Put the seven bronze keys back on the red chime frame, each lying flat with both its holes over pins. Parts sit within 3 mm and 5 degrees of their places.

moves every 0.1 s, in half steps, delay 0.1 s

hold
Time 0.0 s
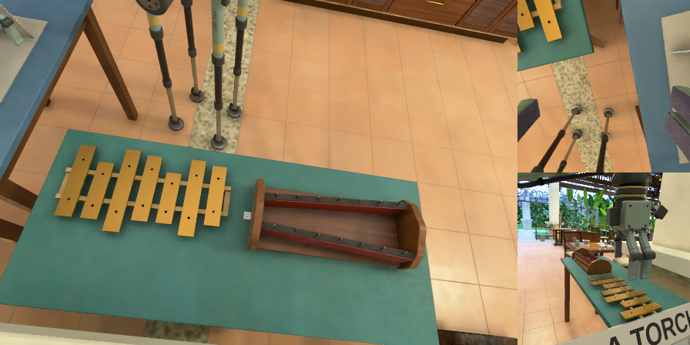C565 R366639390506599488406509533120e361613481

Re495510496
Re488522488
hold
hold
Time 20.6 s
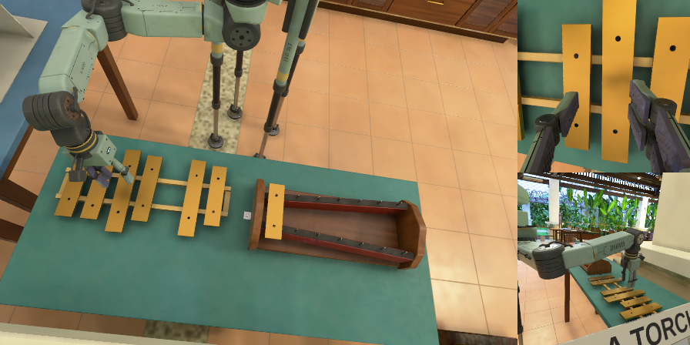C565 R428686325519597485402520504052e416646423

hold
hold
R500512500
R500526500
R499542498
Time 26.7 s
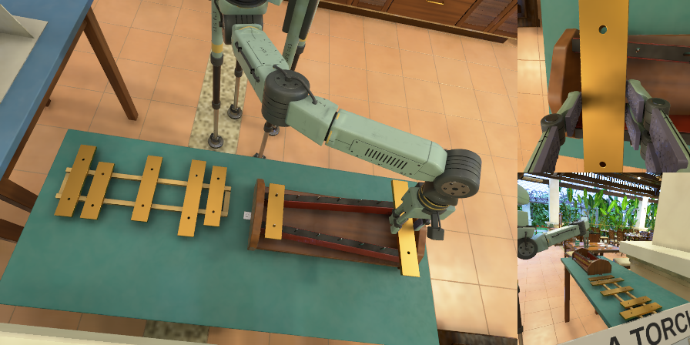C565 R618670297518597485402520509044e529626353

R523508495
R507502496
R501496497
hold
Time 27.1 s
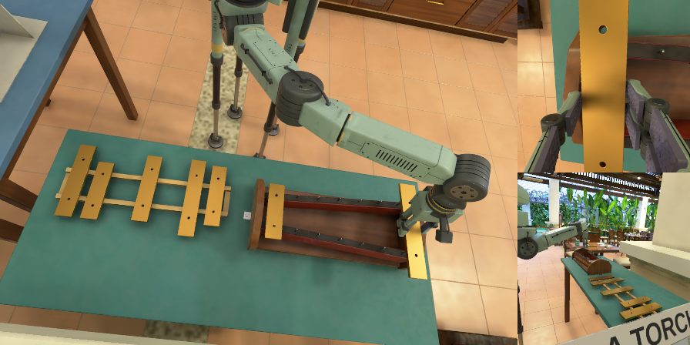C565 R623673295518597484402520510044e538628355

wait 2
R499496503
R500500504
R500504507
R500504507
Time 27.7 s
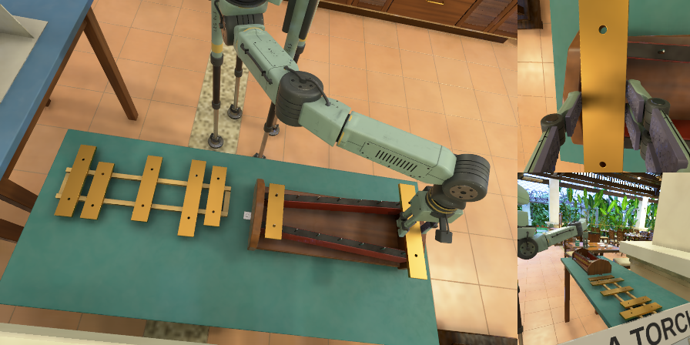C565 R623673296518597484402520510044e537628355

R499502506
R499502506
R499502506
R500504507
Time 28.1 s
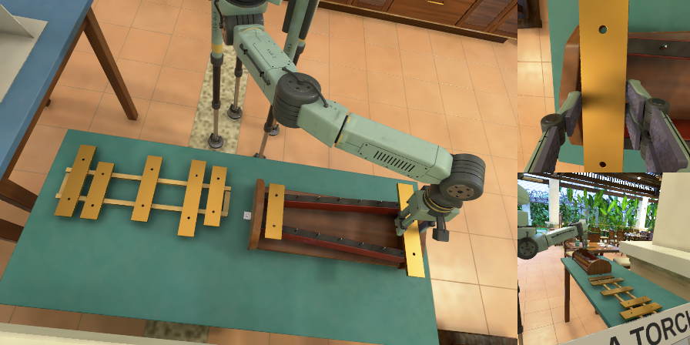C565 R623675297518597484402520510044e536629354

R501504509
R500502507
R500500504
R500502504
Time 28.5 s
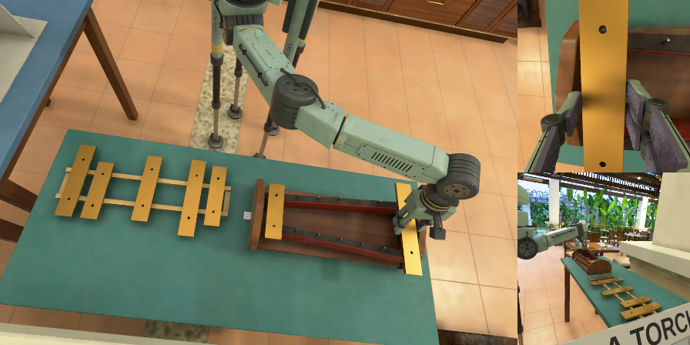C565 R623677298518597484402520510044e535629354

R500504504
R499504503
R498504501
R498504501
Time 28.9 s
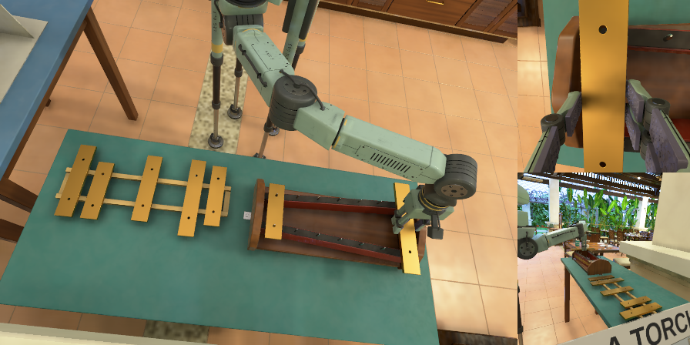C565 R623679299518597484402520510044e534630353

R498504501
R498504501
R498504501
R500504500
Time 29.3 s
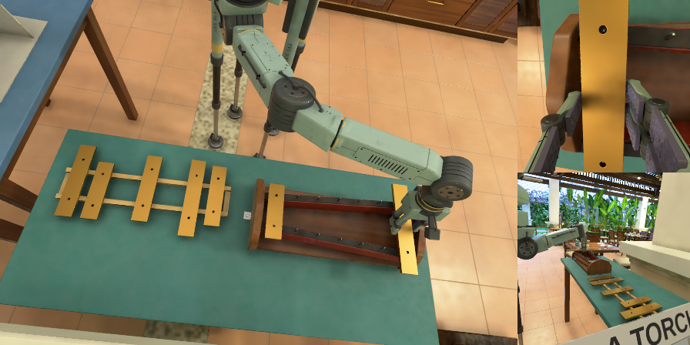C565 R623681299518597484402520510044e534631353

R500506500
R501506502
R499504503
R498502501
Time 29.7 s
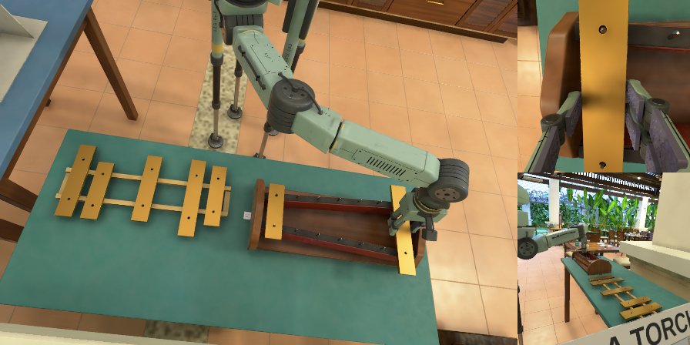C565 R623684299518597484402520510044e534632352

R498502501
R498502501
hold
hold
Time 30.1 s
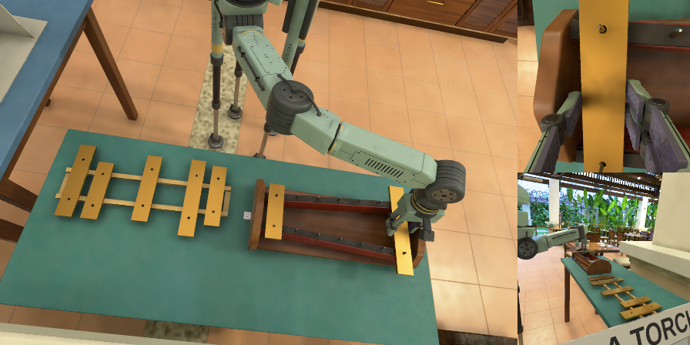C565 R623686299518597484402520510044e533633352

R498500501500500500510
R498500501500500500505
hold
R498500501
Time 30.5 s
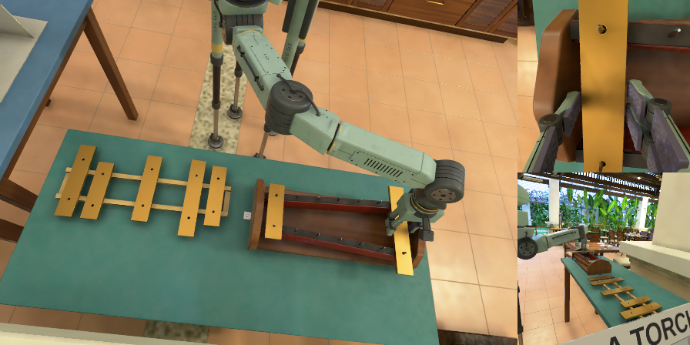C565 R623685299518597484403520510049e533633352

R496488500
R491468501
R480448503
R465438505500500500505
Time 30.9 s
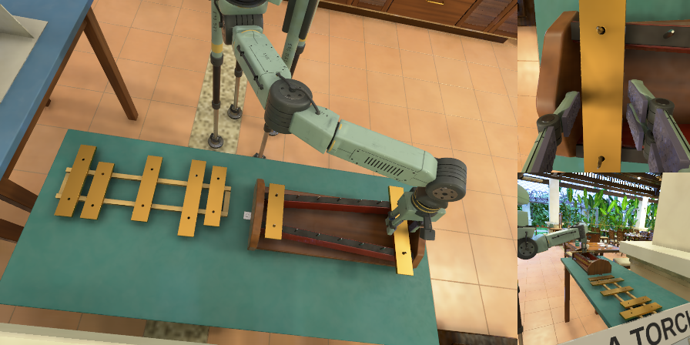C565 R622683299519597484403520510049e532631352

R440442506498500501500
R417456511499500503500
R401474514498500504500
R397486516498500504500
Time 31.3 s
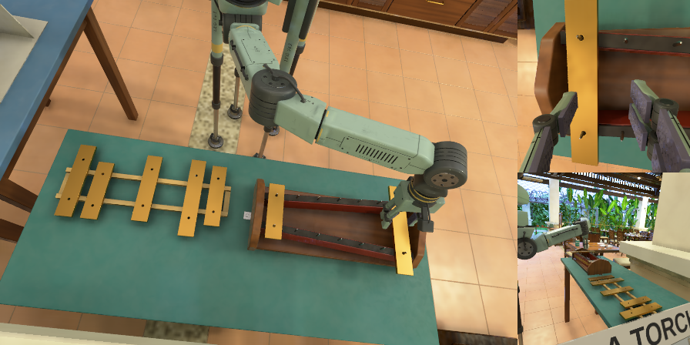C565 R610671301518597483402520510054e519624351

R390496516496500505500
R392500515496500505500e395490508
R390502516497500507500
R391502518497500507500
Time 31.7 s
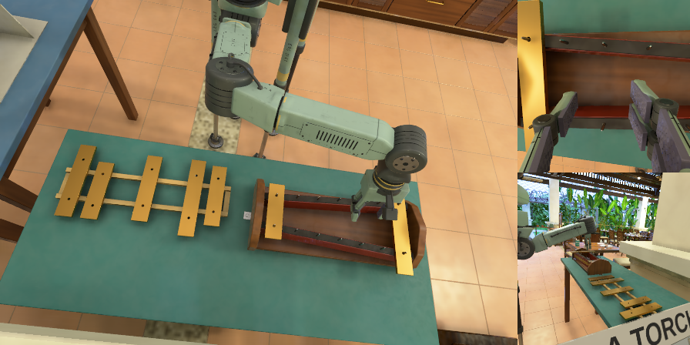C565 R588669304515596479402518509054e496620352

R391502518497500507500e402506520
R395500515496500505500e407524520
R392502515494500506500e407518529
R390502516495500508500
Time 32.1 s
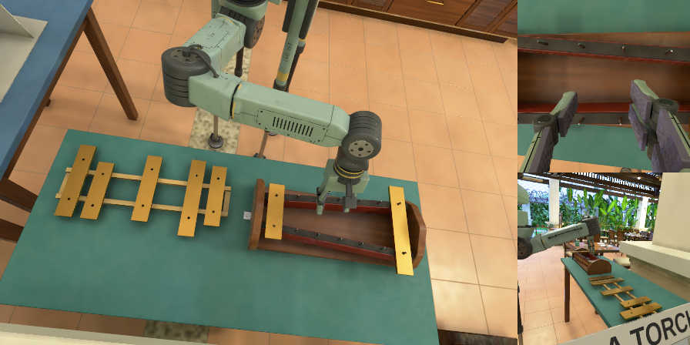C565 R566669308512596475401514509054e475621357

R396500517495500508500
R391502518495500508500
R390502516494500506500
R392500515494500506500
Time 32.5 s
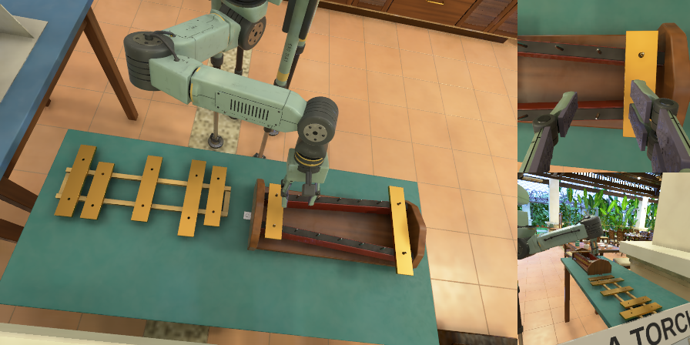C565 R540669312507595470401510508054e452621370

R395500515494500506500
R395502515494500506500
R393502516495500508500e432516570
R393504516495500508500
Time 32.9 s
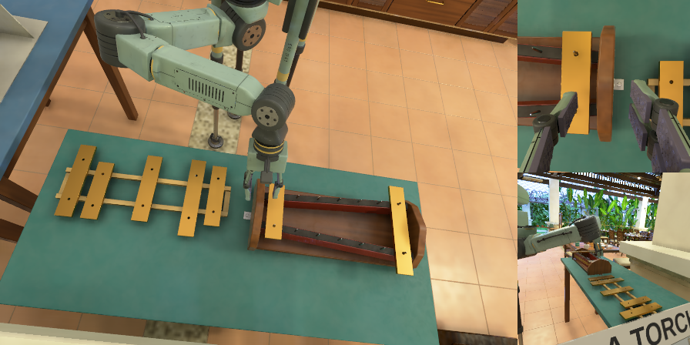C565 R520669315504594466401507507054e440622381

R393508516494500506500
R395514515496500505500
R395522515496500505500
R399532515496500505500
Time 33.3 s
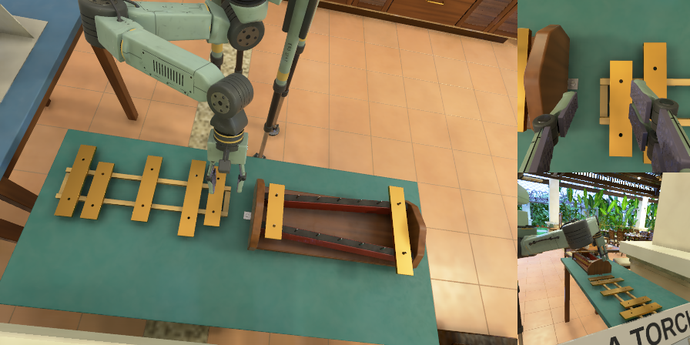C565 R498671319500592462400503507054e427627398

R414546513496500505500
R435560509
R461566505498500501500
R479560504498502501500
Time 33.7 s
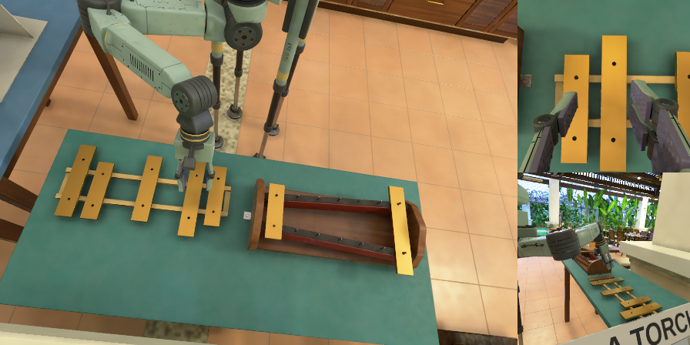C565 R480680322498591459400501506054e420635412

R492544502
R498528501
R501514502
hold
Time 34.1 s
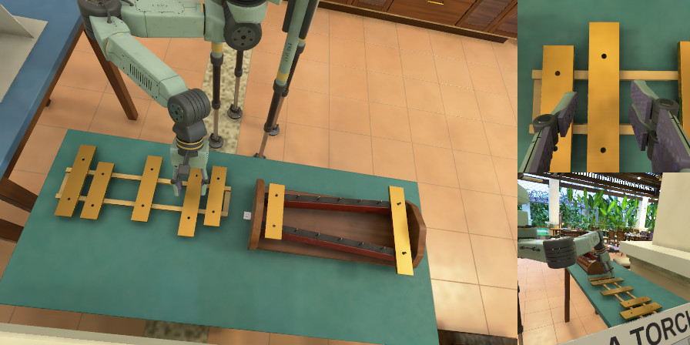C565 R477690322497591459400500507054e418640415

hold
hold
R499512498
R499526498
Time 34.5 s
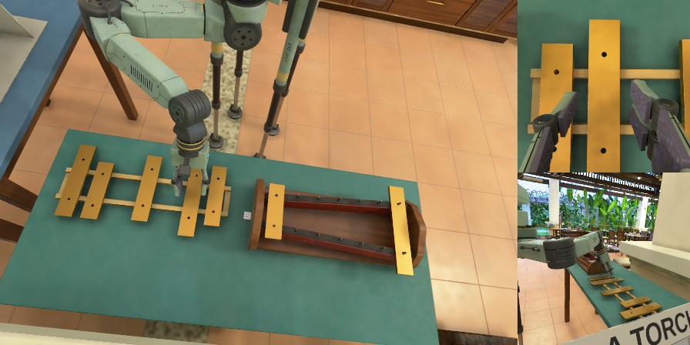C565 R477691322497591459400500507054e418640415

R502538499
R503542501
R501538502
R500530500
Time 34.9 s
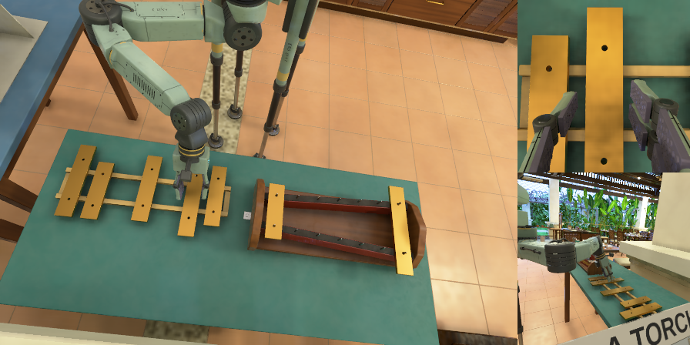C565 R477699322497591459400500507054e418643414

R500522500
R500514500
R500508500
hold
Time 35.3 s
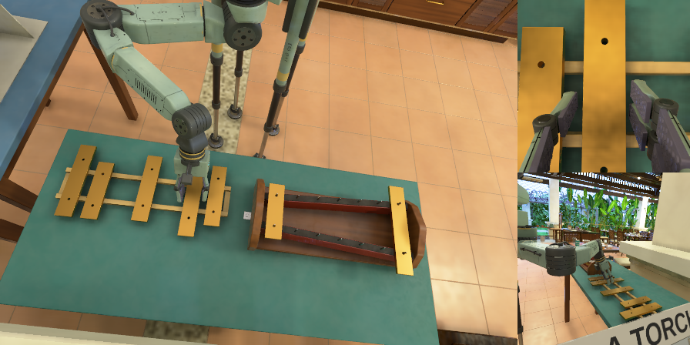C565 R477703322497591459400500507054e418646414

hold
R500498500500500500479
hold
R500500500
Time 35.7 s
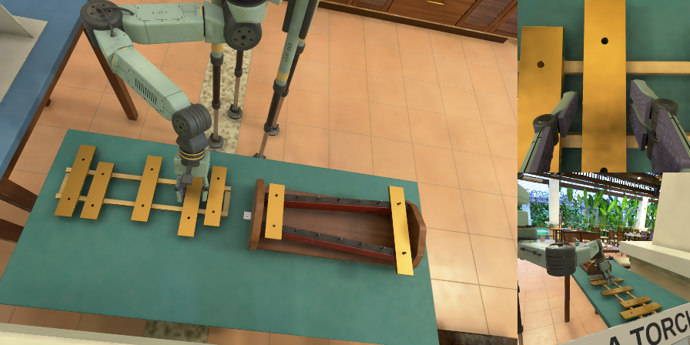C565 R477703322497591459400500507052e418646414

hold
hold
hold
hold
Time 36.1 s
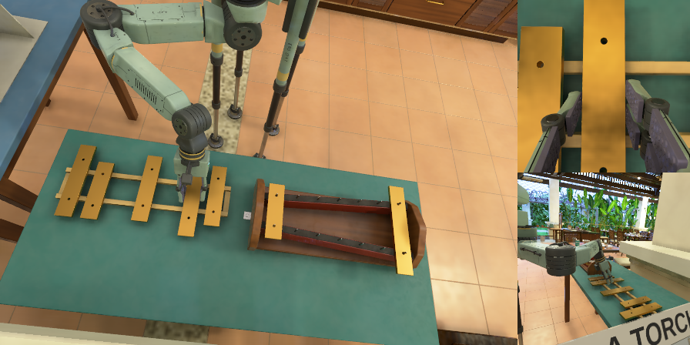C565 R477703322497591459400500507044e418646414

hold
R500484500
R502464499
R510430496498500501500
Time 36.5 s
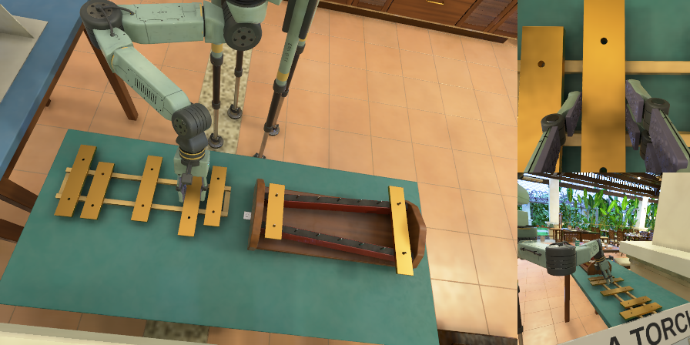C565 R477702322497591459400500507044e418646414

R524404497
R548402494
R566410490
R583420487
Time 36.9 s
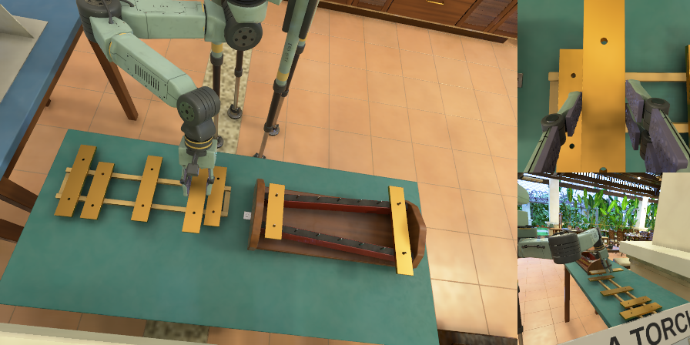C565 R484684321497591459400500507044e420637410

R590430487
R601442485e553460418
R607458484
R607476484
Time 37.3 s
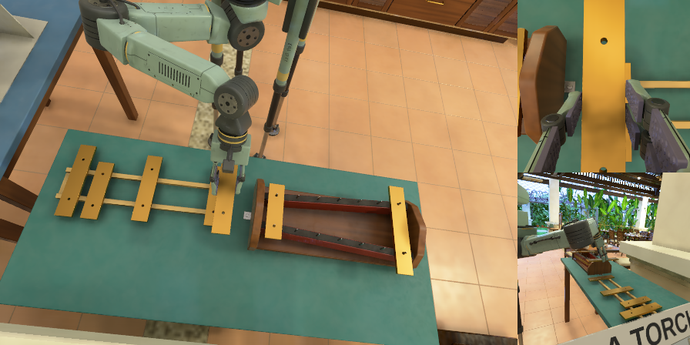C565 R504671318497591459400500508044e429626394

R612486483
R611492486
R613492485
R612494483499502498500e588492430
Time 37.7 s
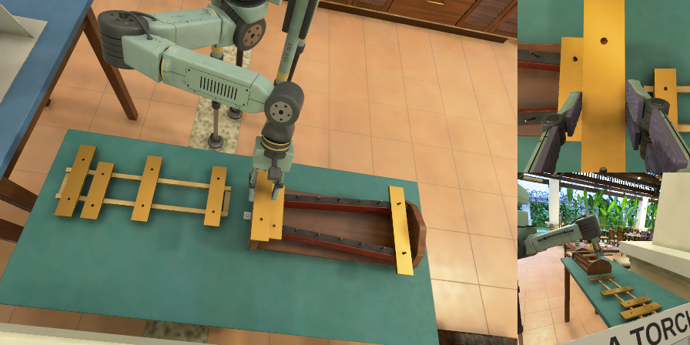C565 R527670314496591459400500508044e444620377

R612494483e594520424
R611496486e594524431
R613496485
R610496484498500501500
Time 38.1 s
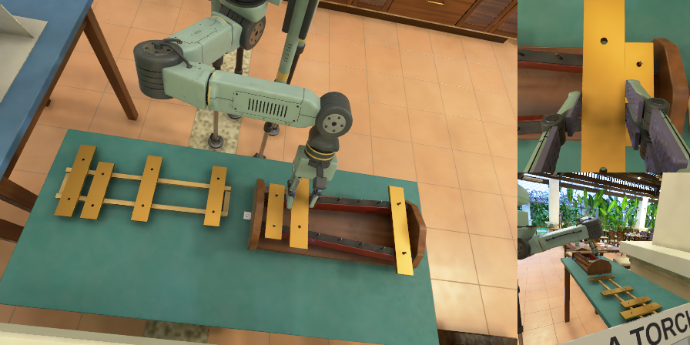C565 R551670310496591459400500509044e464622361

R610494484
R613494485
R610494484
R610494484
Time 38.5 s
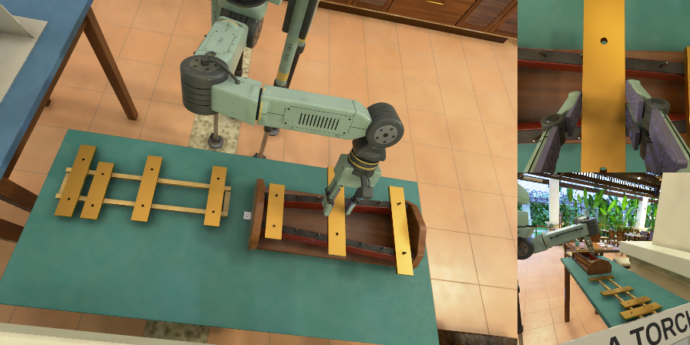C565 R575670306495591460400499509044e487621353

R609496482
R608500485
R597506485
R583512487
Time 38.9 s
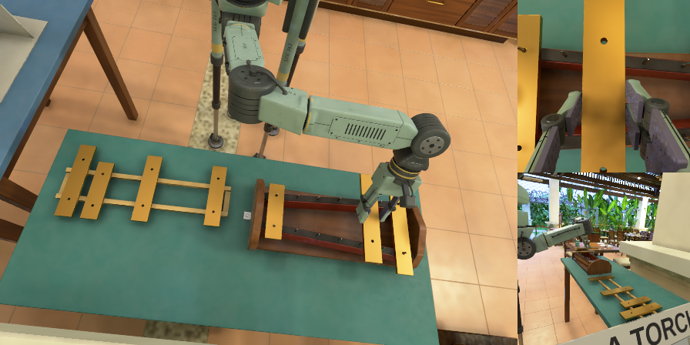C565 R600671302496591460400499509044e516623351

R562520490
R535522495
R514518496499500498500
hold
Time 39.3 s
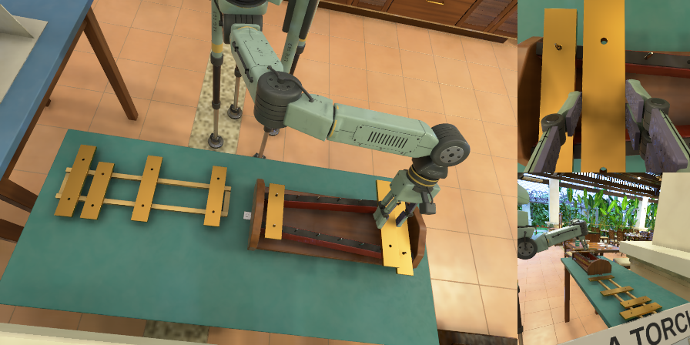C565 R609676301496591459400499509044e525626352

R499498498
hold
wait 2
R499498503
R499502503498502501500
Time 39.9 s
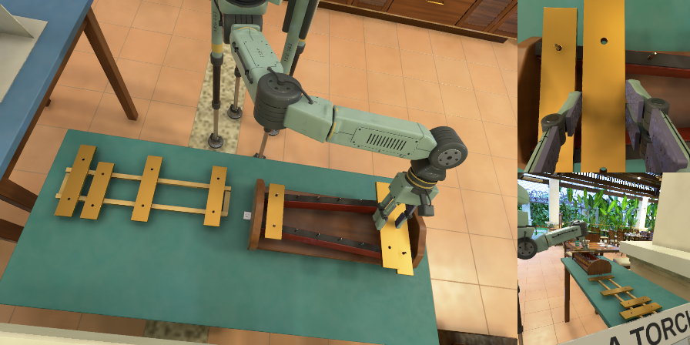C565 R609677301496591459400500509044e525627351

R499506503
R499506503500500500500
R499506503
R501504502
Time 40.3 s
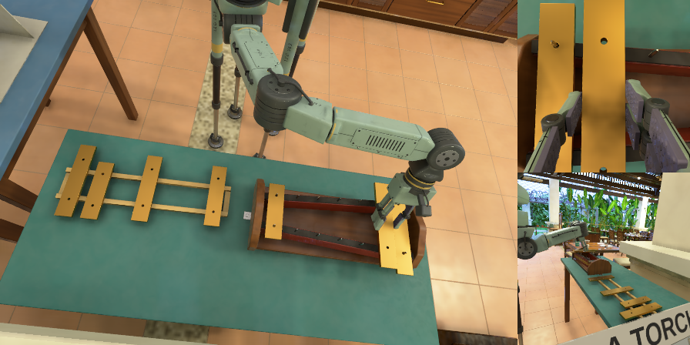C565 R609679301496591459400500510044e525628351

R501504502
R501504502
R498506501
R498506501
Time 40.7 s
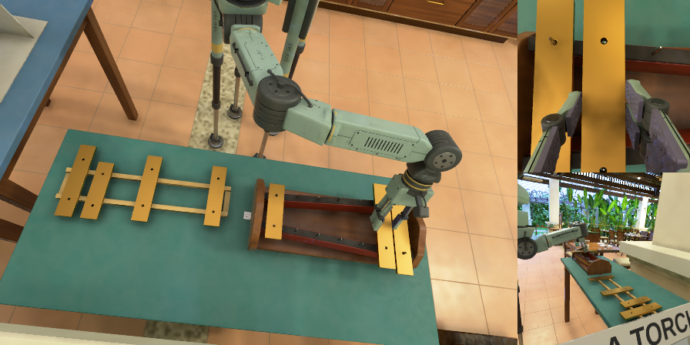C565 R609681301496591459400500510044e525629351

R501504502
R501504502
R501506502
R498506501
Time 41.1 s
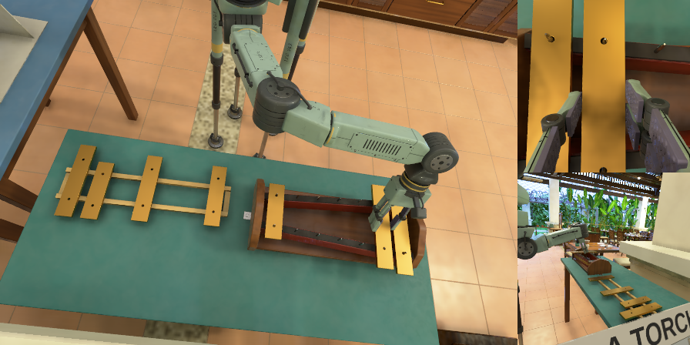C565 R609683301496591459400500510044e525630351

R498504501
R498500501
R501498502
hold
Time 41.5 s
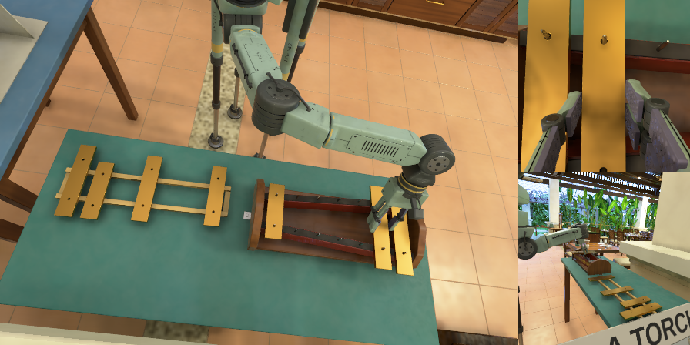C565 R609685301496591459400500510044e525631350

hold
hold
R498500501500500500510
R498500501500500500505
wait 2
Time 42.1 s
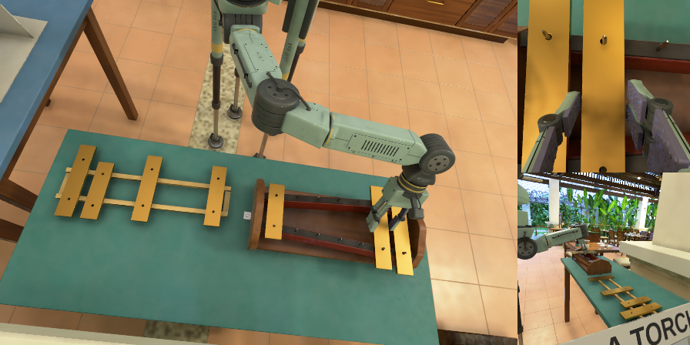C565 R609685301496591459400500510049e525631350

R500496500
R500480500
R497460502
R485442502
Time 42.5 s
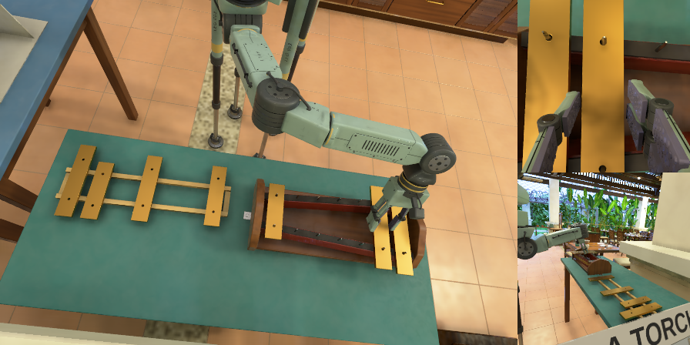C565 R609683301496591459400500510049e525630350

R465440505500500500505
R434448507
R409466512e407482494
R394482511
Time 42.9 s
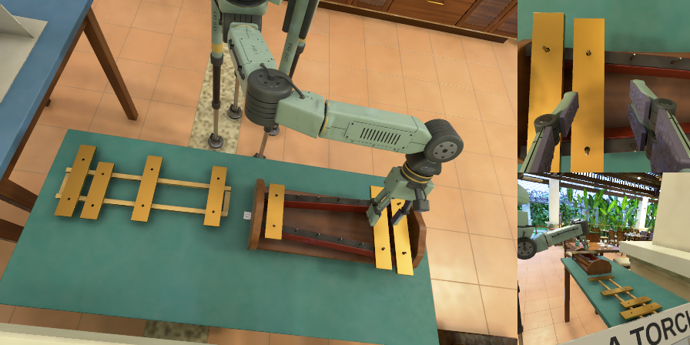C565 R602672302496591459400500510054e517624351

R386494513
R387498515
R387500515
R387502515
